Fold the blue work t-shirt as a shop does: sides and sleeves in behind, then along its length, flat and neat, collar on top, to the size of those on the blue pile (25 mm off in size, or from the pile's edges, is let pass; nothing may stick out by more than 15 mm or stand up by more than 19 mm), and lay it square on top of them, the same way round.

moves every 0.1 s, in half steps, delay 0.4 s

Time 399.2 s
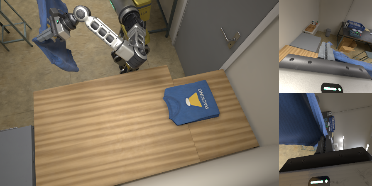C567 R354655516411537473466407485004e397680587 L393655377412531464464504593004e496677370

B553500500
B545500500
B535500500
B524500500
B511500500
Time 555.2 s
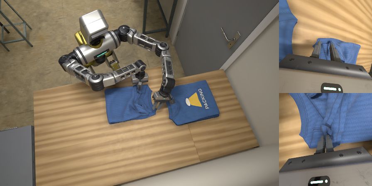C567 R507797384501595469403493478006e443735366 L534784342471583452409460486029e544753439

R512502503501498493500
R518502505503498492500
R523502507502498490500
R528500510503498488500
R532500508503498488500
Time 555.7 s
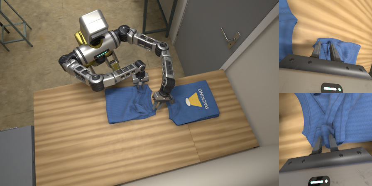C567 R509798385506595470403499477023e444736366 L534784342471583452409460486029e544753439

R532500508503498488503
R527500508503498488500
R523498507503498488500
R516494506501498488500
R511488504502498490500
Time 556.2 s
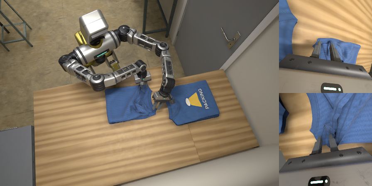C567 R516798387516595472404509475023e445737367 L534784342471583452409460486029e544753439

R508476503502500490500
R505468502501500493503
R503466503501498493500
R502466504501498493500
R501466502502500495500
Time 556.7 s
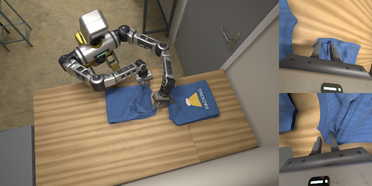C567 R521796388526593475405520474026e445737367 L534784342471583452409460486029e544753439

R501470502500500496500
R501484502
hold
R500500500
hold
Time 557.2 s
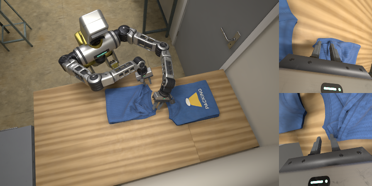C567 R522786389533592476407526474029e442733366 L534784342471583452409460486029e544753439

hold
R495496498502502499503
R489494494505504498506 L503498501501498502503
R484492494505506498500 L503496501503496503500
R484492494505508498503 L503496501503494503500
R482492495505508498500 L501496502503494503500
R481492491505508498503 L502496504504494505500
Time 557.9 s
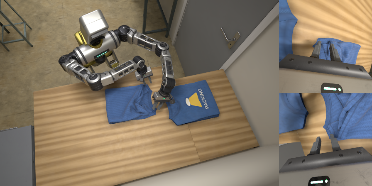C567 R522785389533591476407527474032e441732365 L534784342471583452409460486029e544753439

R481492491507508497500 L501496502504494505500
R478492490508510499504 L501496502504492505503
R478492490508510499500 L501496502504492505500
R477490488507512497504 L502496504504492505500
R475492487509512496500 L500496504507492506500
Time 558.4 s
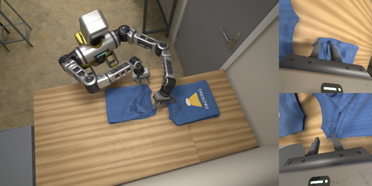C567 R516782387534592479406531483041e436731360 L534783342471583453412458480032e544752438

R473494488510514498504 L500496504507490506500
R472494486510514498500 L500496504507490506500
R469494485510514498505 L500496504508488508504
R469496485510516498500 L500496504508488508500
R469498483510518498504 L498496505508488508505
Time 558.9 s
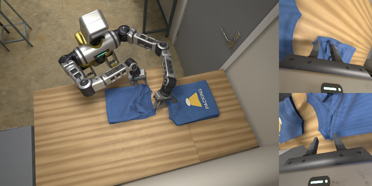C567 R511780384535592483406534494049e430730355 L534782343470584455415455472035e544751438

R466498482513518499500 L499496507509486507500
R463500481513520499506 L496498506510484509500
R462502477513522499500e459500481 L493498505510484509500
R459502476514524498506e454500481 L489498505513482510506
R455504472515526500500 L481498506515480509500
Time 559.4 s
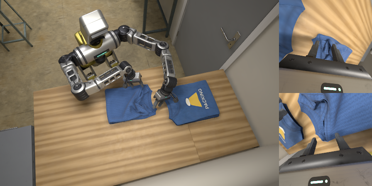C567 R502779380535593487408537514062e420731348 L534780345469585458423452458042e543750438

R452506471517528499506 L476498506515480509503
R451506469517530499500 L472498506515478509500
R451506467517532499506 L468498507516476511504
R451510467518532501500 L464498507517476510500
R451510467518532501505 L461498506519476509504
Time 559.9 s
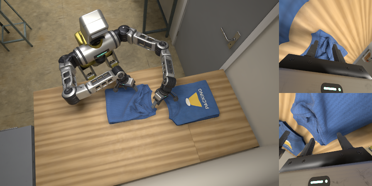C567 R490780373534594492414534539080e407733342 L531780346469587463436452440051e543748437

R451510467516532502500 L459498505518474507500
R453510468516530502505 L458498508518474507504
R458510473516528502500 L456500508518474507500
R460510474514528503504 L455500507518474507500
R466510478512526501500 L457500506516474506500
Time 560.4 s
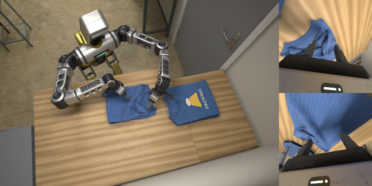C567 R477782364533594498431526568091e390737338 L521779348469590470456458420059e541745435

R470512481512522501503 L457500506515476504505
R474512485512520501500 L454500505517476504500
R477510488510518502500 L448502505519476503503e480482478
R480510489510516502500e477500503 L441506506519474503500e478482479
R482512488510516502505e479488507 L437508506519472503500
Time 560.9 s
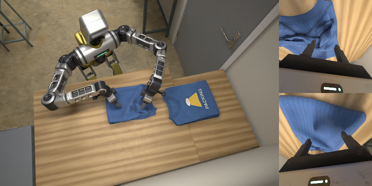C567 R467784357532595501449516585100e380740338 L510779350470592476478469407063e539743432

R483512490508516503500e477464512 L435510506518474501500
R483512492507514501500e478446519 L437512506518476501504
R485512491505512502500e484452518 L443512505515478500500
R488512492505510502500e490468513 L451514504513482499500
R491512495504508500500e493480509 L464514503509486500500
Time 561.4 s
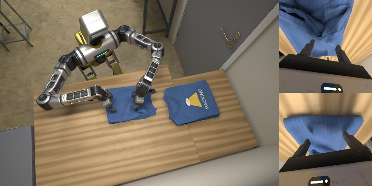C567 R460788353530595506466505594108e372739340 L494781351472595486505487401071e532739425

R494512496503506501500e496486506 L474514500506490499500
R497512499e501494502 L487516501
R500512500e503496501 L496514500
R500514500e502498499 L500514500
R500514500e502500499 L500516500
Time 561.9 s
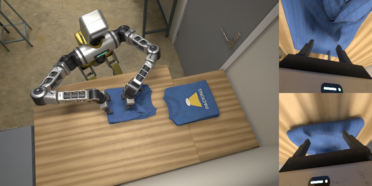C567 R457791352530595508475500597108e369731343 L481784352475596493521498402075e527738421

R500514500e502500499 L500518500
R500512500e500498500 L500518500
R500512500e502500499 L500516500
R500512500e504498500 L500516500
R500512500e503496501 L502516499
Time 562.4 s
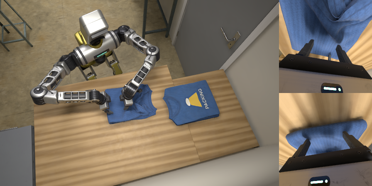C567 R456795351530595508476500597108e369730343 L480788352475597494523500403075e527739420

R500510500e502500499 L500516500
R500510500e502498499 L500516500
R500510500e503496501 L500514500
hold
L500502500
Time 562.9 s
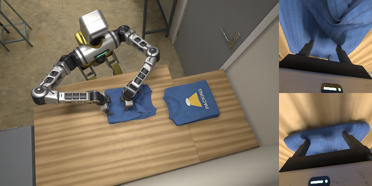C567 R456798351530595508476500597108e370730343 L480793352475597494523500403075e527742419

R500502500
hold
hold
R500504500
R500506500
R500508500
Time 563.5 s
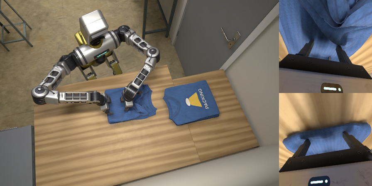C567 R456799351530595508476500597108e370729343 L480795352475597494523500403075e528743419

hold
R500508500
hold
hold
R500508500
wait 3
L503504501
L505508502502498499500
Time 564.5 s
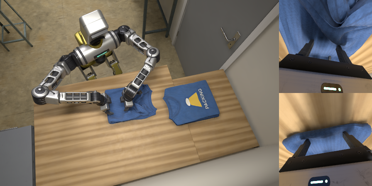C567 R457800352530595508476500597108e371729343 L480795352475597494523500403075e528743419

R500508500 L509510500
L511508500
L512508501
L514508503502500499500
L516506502501500497500
L519502503
L521500504499500498500
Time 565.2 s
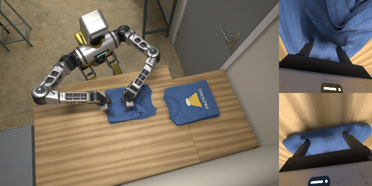C567 R457800352530595508476500597108e371729343 L481797353476597494524500403075e529744420

L523502503498500496503
L526502504498498495500
L528500505498498496503
L530500504500500496500
L530500504500500496500
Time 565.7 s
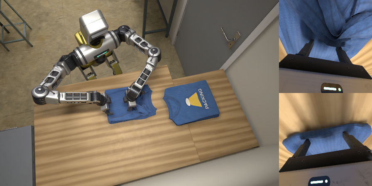C567 R457800352530595508476500597108e371729343 L486798354477597494524500403075e531744422

L530500504498500496500
L528502505500500496504
L528502505
L528500505501500497500
L528502505501500497500
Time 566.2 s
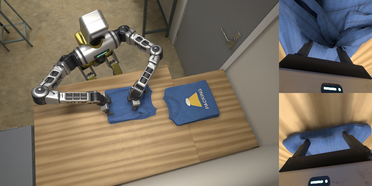C567 R457800352530595508476500597108e371729343 L493798355481598493524498403079e533743425

L528502503501500497504
L525502502501500497500
L523502503500500496500
L523500503
L522500501501500497503
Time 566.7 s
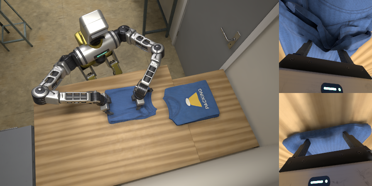C567 R457800352530595508476500597108e371729343 L501798356484598493524497403083e535743428

L518502501
L513502501
L510502502
hold
hold
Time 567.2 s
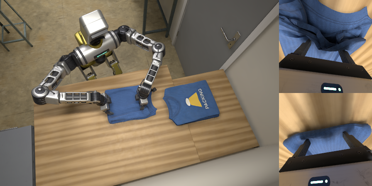C567 R457800352530595508476500597108e371729343 L508798357486599494524497403090e537743430

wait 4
L506500499501500497503
L513500499501500497505
L518502501
L519502503501500497500
L520502502
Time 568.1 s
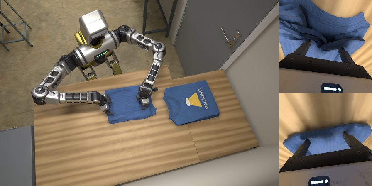C567 R457800352530595508476500597108e371729343 L509798358487599494524497403090e537743430

L522502501500498496506
L525502502
L525502502499500498500
L525502502
L526502504501500497505
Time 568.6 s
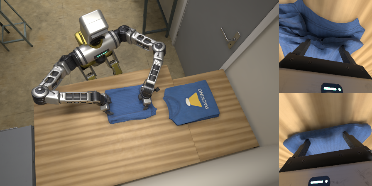C567 R457800352530595508476500597108e371729343 L514798358489599494524497403101e538743431

L528502505
L528502505501500497503
L528502505
L528502505
L526502504
